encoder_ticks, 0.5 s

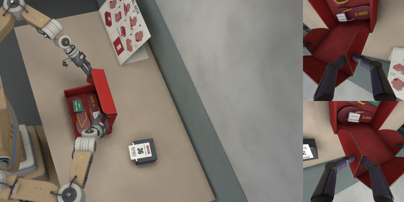R joints 105 35 -96 103 -49 -8 64, 524 -97 239, 50 49 -72, -22 87 44, 0, tips 0 -4 144, 0 9 147. L joints 105 46 -97 104 -47 -1 54, 527 161 240, 49 -50 -71, 25 86 -44, 0, tips 0 5 144, 0 -9 147. Torso joints 469. Base. Camera 284 -568 1760, 29 30 -91, 93 -33 19
3247,2445,955,3225,1492,1957,2773,0,0,-4,144,0,9,147,3247,2566,949,3231,1508,2032,2664,0,0,5,144,0,-9,147,469,0,0,2048

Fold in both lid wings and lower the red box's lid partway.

3184,2513,941,3433,1562,1728,2757,1,0,19,130,0,-31,118,3172,2665,944,3441,1608,1828,2619,0,0,-11,137,0,23,127,469,0,0,2048
